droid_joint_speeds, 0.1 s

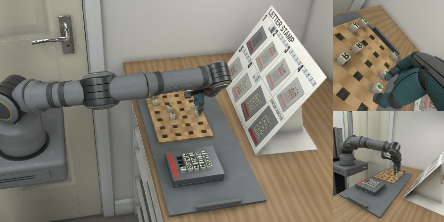R joints 33 69 63 49 -20 80 -84, 588 21 57, 0 0 -100, 3 100 0, 17, tips 13 18 105, 13 61 105, 5 36 62. Torso joints 533. Base. Camera 232 -1017 913, 19 76 -63, 98 -22 3

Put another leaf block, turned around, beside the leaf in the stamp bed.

[0.00, 0.00, 0.00, 0.00, 0.00, 0.00, 0.00, 0.78, 0.000, 0.000, 0.000, 0.000, 0.000, 0.000, 0.000, 0.000, 0.000, 0.000, 0.000, 0.000, 0.00]
